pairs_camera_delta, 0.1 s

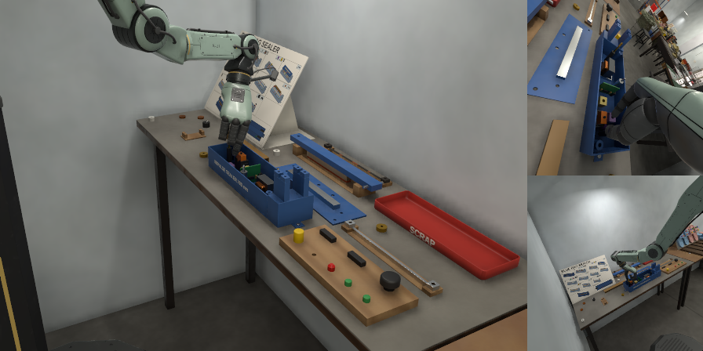R -76 -80 1541, -18 84 52, 2 53 -85, 9, tips 19 36 149, 21 77 150, 8 52 89, -13 48 80. Base. Camera 671, 2 -90 -43

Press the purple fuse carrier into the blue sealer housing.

position x=+0 y=+5 z=+3 rotation rx=+0.0 ry=-0.2 rz=-0.1 grip=-1 thumb thumb_x=+0 thumb_y=+0 thumb_z=+0 index index_x=+1 index_y=+0 index_z=+0 middle middle_x=+0 middle_y=+0 middle_z=+0 ring ring_x=+0 ring_y=+0 ring_z=-1
